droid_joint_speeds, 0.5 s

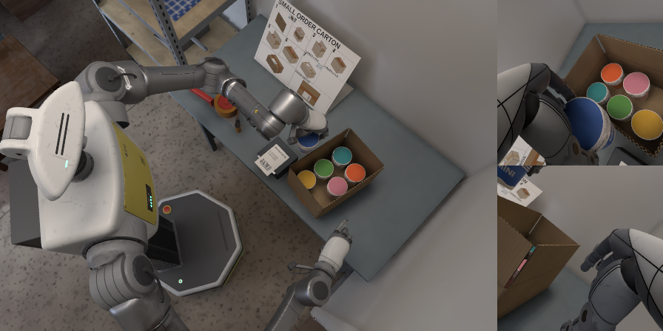R joints 19 57 -51 96 -16 2 69, 626 -234 200, 40 34 -85, 65 55 52, 52, tips 11 4 134, 16 98 136, 7 47 80, -11 43 71. L joints 44 26 -44 112 30 -102 58, 613 72 303, -18 1 -98, -98 9 18, 45, tips 12 -10 134, 17 -93 135, 7 -49 68, -11 -47 60. Torso joints 902. Base. Camera 389 -329 1374, 1 32 -95, 96 -25 -7

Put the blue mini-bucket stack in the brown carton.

[0.00, 0.00, 0.00, 0.00, 0.00, 0.00, 0.00, 0.50, 0.000, 0.000, 0.000, 0.000, 0.000, 0.000, 0.000, 0.000, 0.000, 0.000, 0.000, 0.000, 0.29, -0.31, -0.17, -0.44, 0.05, 0.21, -0.12, 0.72, 0.000, 0.000, 0.000, 0.000, 0.000, 0.000, 0.000, 0.000, 0.000, 0.000, 0.000, 0.000, 0.000, 0.000, 0.000, 0.000]
